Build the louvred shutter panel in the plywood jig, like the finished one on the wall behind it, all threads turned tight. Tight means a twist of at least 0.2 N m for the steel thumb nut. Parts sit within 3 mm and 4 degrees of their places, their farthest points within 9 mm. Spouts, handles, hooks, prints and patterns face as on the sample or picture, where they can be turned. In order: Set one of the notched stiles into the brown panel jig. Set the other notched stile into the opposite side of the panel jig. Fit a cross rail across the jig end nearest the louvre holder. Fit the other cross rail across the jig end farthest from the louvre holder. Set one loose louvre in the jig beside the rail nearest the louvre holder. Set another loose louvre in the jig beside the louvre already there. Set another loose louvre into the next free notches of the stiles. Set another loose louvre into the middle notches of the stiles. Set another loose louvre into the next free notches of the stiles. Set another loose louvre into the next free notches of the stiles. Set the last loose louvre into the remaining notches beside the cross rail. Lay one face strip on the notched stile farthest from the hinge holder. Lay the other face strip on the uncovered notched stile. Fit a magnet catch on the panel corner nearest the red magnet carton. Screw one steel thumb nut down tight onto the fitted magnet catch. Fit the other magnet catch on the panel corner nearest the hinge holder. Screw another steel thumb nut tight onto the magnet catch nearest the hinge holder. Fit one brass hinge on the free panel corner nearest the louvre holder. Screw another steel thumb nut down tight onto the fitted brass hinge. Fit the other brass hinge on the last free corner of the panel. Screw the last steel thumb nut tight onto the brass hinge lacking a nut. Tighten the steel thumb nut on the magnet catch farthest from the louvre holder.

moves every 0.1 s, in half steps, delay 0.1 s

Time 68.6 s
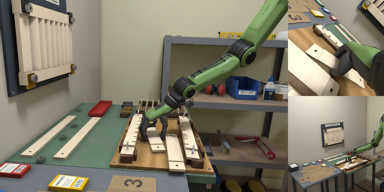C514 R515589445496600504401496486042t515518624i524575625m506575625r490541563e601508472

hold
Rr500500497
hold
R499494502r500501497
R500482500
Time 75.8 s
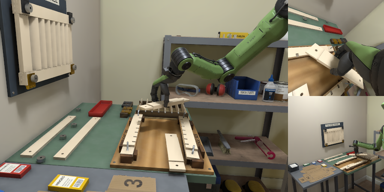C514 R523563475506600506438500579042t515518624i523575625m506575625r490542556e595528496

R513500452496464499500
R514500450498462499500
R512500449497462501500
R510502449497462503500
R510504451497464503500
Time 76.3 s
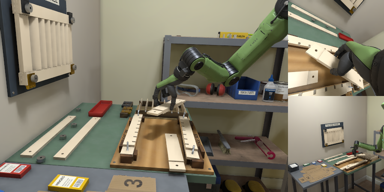C514 R526563462504600505415501552042t515518624i523575625m506575625r490542556e600532495

R511512453497464501500
R512524456499462502500
R515540461500462500500
R517550468500464500500
R514548475500472500500
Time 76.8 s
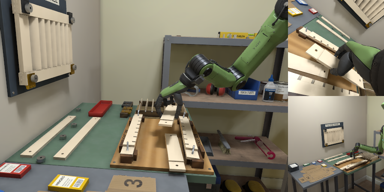C514 R529570451501600506402500520042t515518624i523575625m506575625r490542556e606536493

R510536482500480500500
R506520489500488500500
hold
hold
hold
R500508500
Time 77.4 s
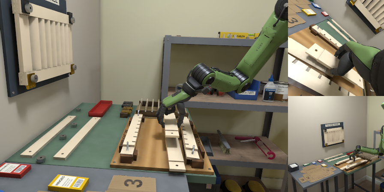C514 R531576447500600506400499507042t515518624i523575625m506575625r490542556e611539492

R499518497501500498500
R497526497499500496500
R495528496499500496500
R501524498
R507516498501500498500
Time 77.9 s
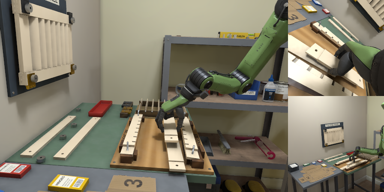C514 R530582447503600506400502507042t515518624i523575625m506575625r490542556e611540490

R511506499501500498500
R511500499501500498500
R511500499
R509500499
R508498501
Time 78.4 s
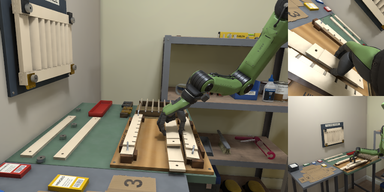C514 R533584447504600505400504506042t515518624i523575625m506575625r490542556e613540490

R508500501501500498500
R509500499
R507500498
R502498501
R496494501
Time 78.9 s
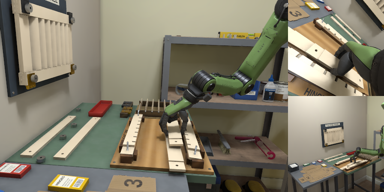C514 R535584446505600505400505506042t515518624i523575625m506575625r490542556e614541490

R494482500501500503500
R494472500501500504500
R496470501501500504500
R497476501501500504500
hold
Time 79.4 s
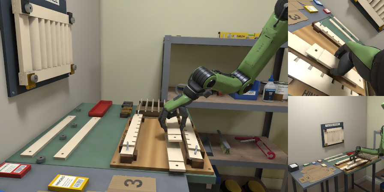C514 R533579447503600506400503506042t515518624i523575625m506575625r490542556e613540491

hold
R501500498
hold
hold
R500504494499500497500
R500512487499500496500
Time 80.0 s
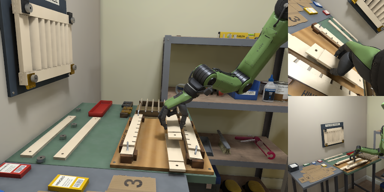C514 R533578447502600506400502506042t515518624i523575625m506575625r490542556e612540491

R500518481499502491500
R498520479499502491500
R501520484500500494500
R504518493499500496500
R509510499
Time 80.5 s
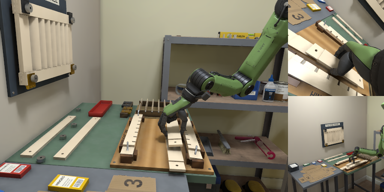C514 R534583442509599505401508507042t515518624i523575625m506575625r490542556e612541485

R510502501501500498500
R509498499
R507498498
R506500500
R506500500
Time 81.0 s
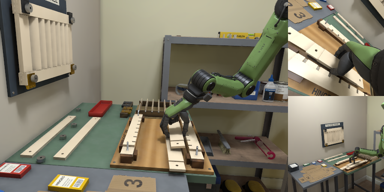C514 R536584442510599504401510507041t515519624i523575625m506575625r490542556e613542485

hold
hold
R496490501
R487476502501500504500
R482454503501500509500
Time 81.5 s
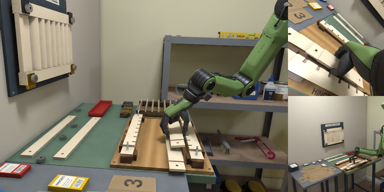C514 R535582442510599505401509507042t514519624i523575625m506575626r490542556e613542485

R484440505501504509500
R482436515501514504500
R483440526499526502500
R482450536499534502500
R484462543500536500500
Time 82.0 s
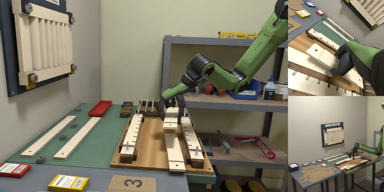C514 R530567446505600504402504521042t514519624i523575625m506575626r490542556e606538487

R487478548503536499500
R490490551503536497500
R489498553505536497500
R487498553505536497500
R487498553504536499500
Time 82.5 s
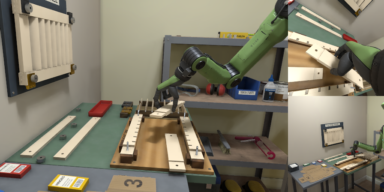C514 R527563459508600504415505552042t514519624i523575625m506575626r490542556e600534491

R488498551504536501500
R488498551504536501500
R488498551504536499500
R488498551506536502500
R488500551506536502500
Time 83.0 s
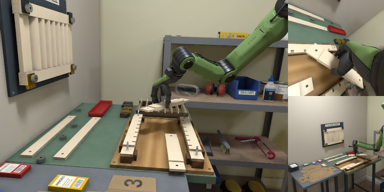C514 R524563473509599504438502578042t514519624i523575625m506575626r490542556e595529494

R488498551506536502500
R487498548505536504500
R487500548505536504500
R487502548505534504500
R488506544505534504500
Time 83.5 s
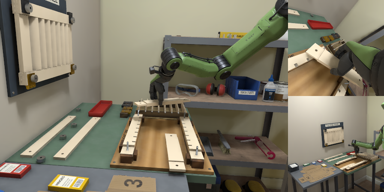C514 R520563486508600505468498595042t514519624i523575625m506575626r490542556e590525495

R491512541503536505500
R497522535503536503500
R503526530501536503500
R505524523502528501500
R504516514502520501500
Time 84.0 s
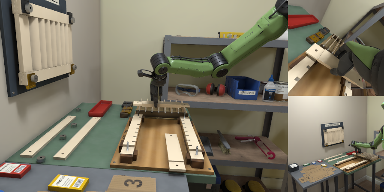C514 R518569496507600505501495600042t514519624i523575625m506575626r490542556e586523492

R504508508
hold
R500500500500500500500
hold
hold
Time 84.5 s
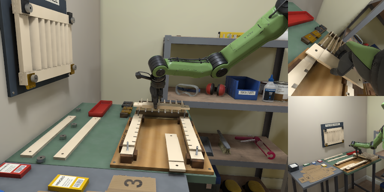C514 R519571497507600505507495600042t514519624i523575625m506575626r490542556e585522491

R503504499500502500500
R503510499
R503516499500504500500
R503518499500504500500
R501518498499502502500
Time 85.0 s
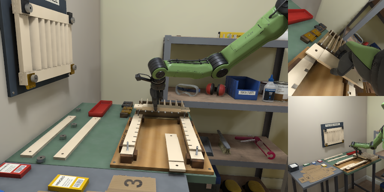C514 R519573497507600504509495599042t514519624i523575625m506575626r490542556e585523490

R500516500499502502500
R502514501
R500512500498500499500
R500512500
R500512500
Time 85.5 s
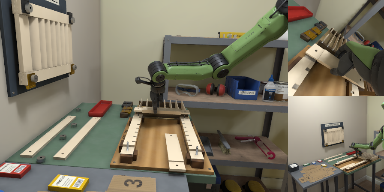C514 R519577497507600503511496599042t514519624i523575625m506575625r490542556e585523489

R500512500
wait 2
R500514500
R500518500
R500524500498500499500
R500528500
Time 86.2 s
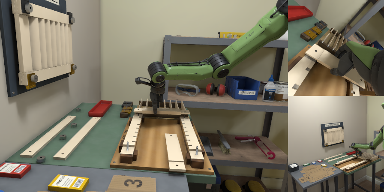C514 R519577497506600503511497599042t514519624i523575625m506575625r490542556e585523489

R500528500
R500526500
R502522501500498500500
hold
R503510499500500500500
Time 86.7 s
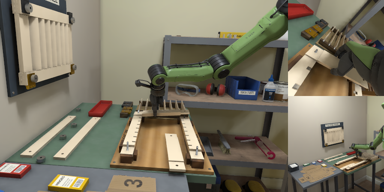C514 R519580497506600502510497599042t514518624i523575625m506575625r490542556e585524488

R503506499t505538487m500482495r500501500
R503502499
R503498499
hold
R502500501500500500500
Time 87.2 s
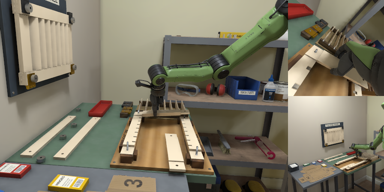C514 R519580497506600503511497599042t515518624i523575625m507575625r490543556e586524489

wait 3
R502500501500498500500
hold
R501500503502498501500
R503500505502496501500
hold
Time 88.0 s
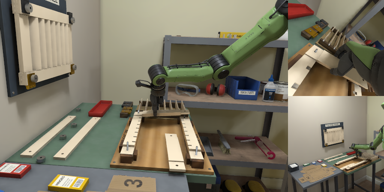C514 R520580497506600503509497600042t515518624i524575625m507575625r490543556e586524489

R501504503500498500500
R500504500
R501504498
R501506498499500502500
R500510500
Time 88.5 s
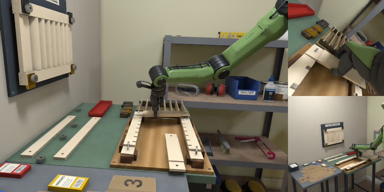C514 R520581498506600503507496600042t515518624i524575625m507575626r490543556e586525490

R500510500
R500510500498500499500
R500510500
R501512498
R502516501
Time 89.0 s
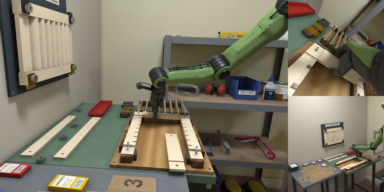C514 R520583498506600502507497600042t515519624i524575625m507575626r490543556e587525489

R502520501
R502520501
hold
R497502501500500500500
R500502500
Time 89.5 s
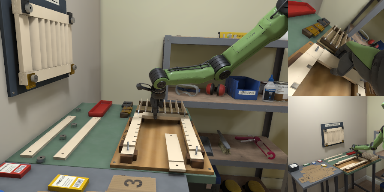C514 R520584498505600502508498600042t514519624i524575625m507575626r490543556e586525489

hold
hold
hold
hold
R502502501t504531491i498484497m499484495
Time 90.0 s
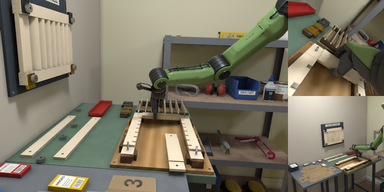C514 R519584498505600502507498600042t515519624i524575625m507575626r490543556e587525489

R502502501501500498500t502512498i499494499m500494499
Rt500499500i500501500m500501500
Rt500498500i500502500m500502500
Rt500498500i500503500m500503500
Rt500497500i500504500m500504500
Rt500492500i500507500m500506500r500498504
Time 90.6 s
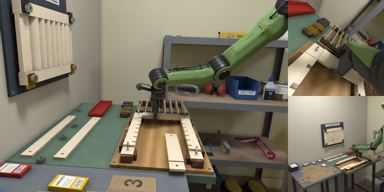C514 R520584498506600502507498600048t515515624i523578625m507578626r490543556e587525489

Rt500495500i500504500m500504499r500499505
Rt500498500i500501500r500499505
Rr500499505
Rr500499505
Rr500499504
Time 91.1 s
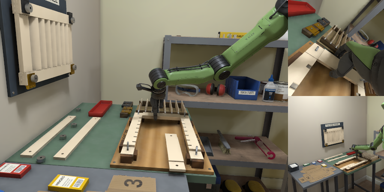C514 R520584498506600502507497600057t515510624i523582625m507583625r490541563e587525489

hold
hold
R500486500t500501500m500499500
R500474500502500501500
R501466498503500499500
R501466498503500499500
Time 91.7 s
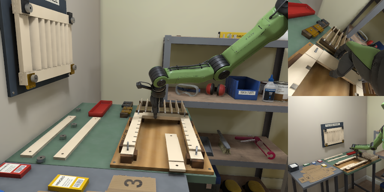C514 R520581498506600503508497600056t515511624i523582625m507582625r490540566e587525490

R500476500
hold
R502500501500500500500
hold
Rt501500500
Rt516506501i501510499m500505501r500499502
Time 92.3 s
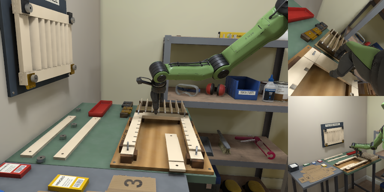C514 R520576498506600505507495600056t515511624i523582625m507582625r490540566e586524491

Rt543530493i502528494m500520502r500499516
Rt553553477i503548482m499545496r497525548
Rt536569460i502547475m498558481r494577546
Rt503565455i501531479m498547476r493598516
Rt485543469r496575487
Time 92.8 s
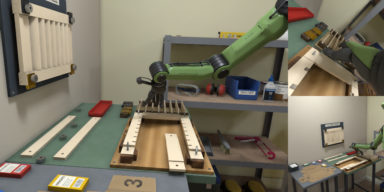C514 R520577498506600504507495600048t575572595i526635605m505637616r485588621e586524491

Rt490516488i500505495m499504496r499532482
Rt495502501i501498502m500492507r500509492
Rt496492511i502491509m500447522r501478513
Rt487486516i502477518m501403498r504423513
Rt477482515i502474518m501406456r507400474
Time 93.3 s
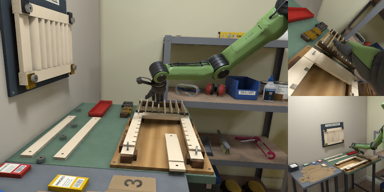C514 R520577498506600504507495600015t558596582i528636604m505616624r483626612e586524491

Rt478486509i501480512m499446442r506428440
Rt485490505i500489506
Rt493497501i500494503
Rt498498501m500500494r500501494
R500498500t500499500m500501495
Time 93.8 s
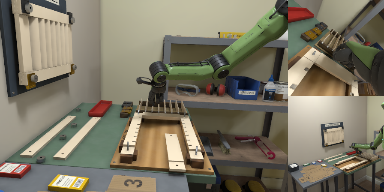C514 R520577498506600505507495600000t533579595i529610621m505539568r490537560e586524491

R500488500t500499499e500488500
R500472500e500472500
R500462500e500462500
R500462500e500462500
R500470500e500470500
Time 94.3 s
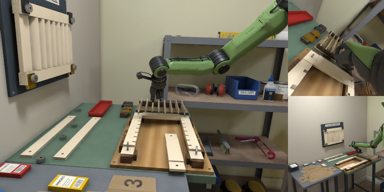C514 R520570498506600504507495600000t532578594i529610622m505540564r490538558e586519491

hold
hold
hold
R501498498
hold
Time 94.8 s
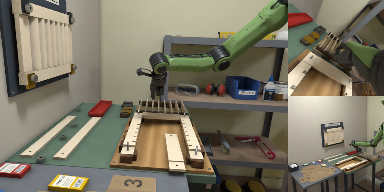C514 R520568498506600504507495600000t532578594i529610622m505540564r490538558e586515491

R503498497500498500500
R507500483499490497500
R512502468497482497500
R518502451495474496500
R523502440491468495500
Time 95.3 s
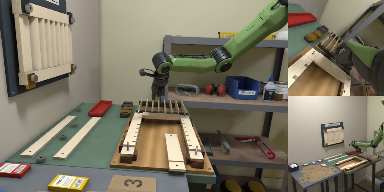C514 R522568493507600503498497600000t532578594i529610622m505540564r490538558e588516491

R527502435491464495500
R528502438491464495500
R528502438492464493500
R528502440490464493500
R528502438489464494500
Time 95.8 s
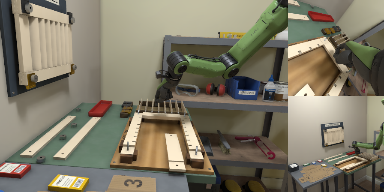C514 R529568476512599498465506593000t532578594i529610622m505540564r490538558e596523491

R530502438489464494500
R530502438489466494500
R528502440490466493500
R528502440490464493500
R528502438490464493500
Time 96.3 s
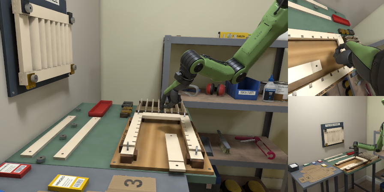C514 R537568460519598495437516576000t532578594i529610622m505540564r490538558e603528488

R530504438490466493500
R530504438492466493500
R530502440492464493500
R528502440492464493500
R528502440491464495500
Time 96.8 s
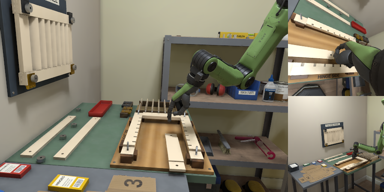C514 R545569444527596495417526549000t532578594i529610622m505540564r490538558e609532481

R528504438491464495500
R530510438491464495500
R529516442491466495500
R525518454493472496500
R519518466495480496500
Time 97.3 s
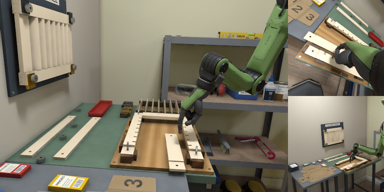C514 R553571429533594497407533517000t532578594i529610622m505540564r490538558e615536472

R510512482
R504504495498498499500
hold
hold
R500510500
R498520499500498500500
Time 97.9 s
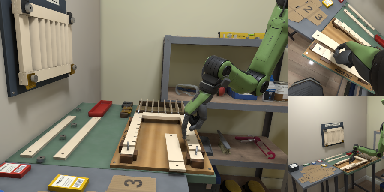C514 R555573425534594498407534511000t532578594i529610622m505540564r490538558e617537469

R499528497
R497532497498498499500
R498532499
R499530502
R499522502500498500500
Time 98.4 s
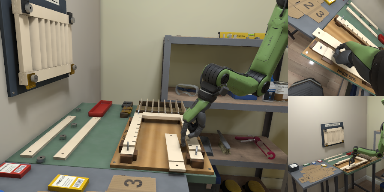C514 R554581425534594498407534509000t532578594i529610622m505540564r490538558e619537469

R500512500
hold
hold
hold
R496500499
R494500500
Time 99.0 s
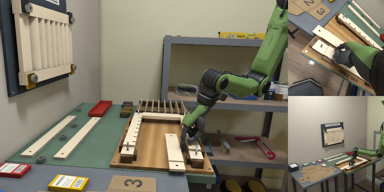C514 R554584425535594498407535508000t532578594i529610622m505540564r490538558e619537469

R488498498500502500500
R484498499
R481500500502502501500
R481498500502502501500
R485496500500502500500
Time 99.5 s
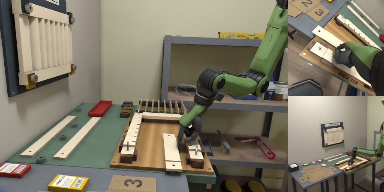C514 R551584425534594498407534509000t532578594i529609622m505540564r490538558e616537468

R494492500500502500500
R500480500500502500500
R503470499
R503468499500502500500
R503474499
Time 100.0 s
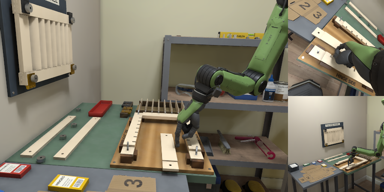C514 R549580425534594498407534511000t532578594i529609622m505540564r490538558e614536468

R501486498
R500496500
hold
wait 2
Rt500493508i499500500m500499504
Rt497472524i497499501m500499522r500500501
